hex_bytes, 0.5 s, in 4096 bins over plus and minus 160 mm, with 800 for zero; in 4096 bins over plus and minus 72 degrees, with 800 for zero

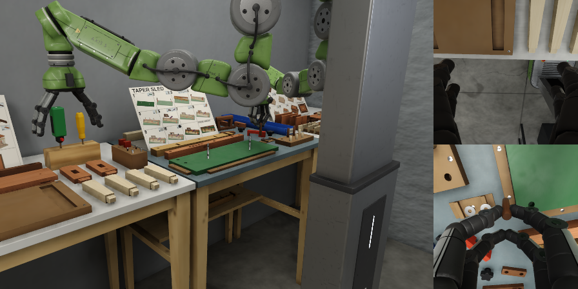R 203 338 1563, 1 100 0, -85 1 -53, 6, tips 18 -9 146, 18 12 146, -18 4 145, -18 -6 145. L -379 193 845, 0 100 0, 73 0 68, 126, tips 18 74 147, 18 -74 147, -18 -74 147, -18 74 147. Base. Camera 436, 0 27 96, 100 -1 0

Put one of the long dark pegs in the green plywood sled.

71EA628BB7F87FB7B1FFF8008008008008008008008008008008008008007F7801800800800000800800800800800800800800800800800800800800800
